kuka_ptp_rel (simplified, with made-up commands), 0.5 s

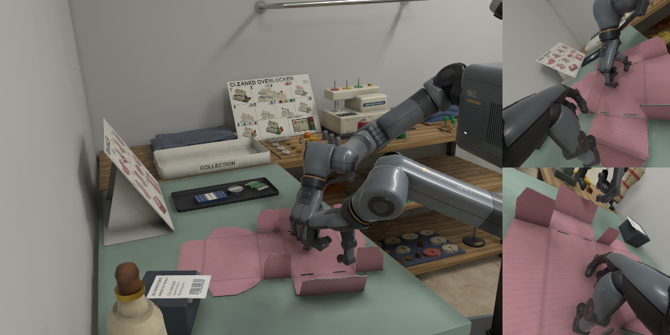R joints 49 24 -51 88 47 -69 11, 603 35 9, -6 -10 -99, 65 76 -11, 33, tips 17 13 110, 27 80 111, 6 44 75, -13 40 67. L joints 28 49 -13 99 77 -70 -27, 624 243 93, 9 -11 -99, -61 78 -15, 28, tips 17 -13 110, 26 -70 109, 6 -44 75, -13 -40 67. Torso joints 548. Base. Camera 864 1033 581, -11 -94 -33, -99 13 -5

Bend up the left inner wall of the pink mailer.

R: PTP_REL {A1 -0.06, A2 0.07, A3 0.04, A4 0.06, A5 0.04, A6 0.03, A7 -0.04}
R: GRIP(37.3)
L: PTP_REL {A1 3.68, A2 -2.73, A3 13.40, A4 -25.51, A5 26.79, A6 -15.15, A7 -42.30}
L: GRIP(18.0)
L: SET_thumb({thumb_x -0.1, thumb_y -6.3, thumb_z -1.1})
L: SET_index({index_x -0.3, index_y 5.1, index_z -0.2})
L: SET_middle({middle_x 0.0, middle_y -0.1, middle_z -0.3})
L: SET_ring({ring_x 0.0, ring_y -0.1, ring_z -0.5})
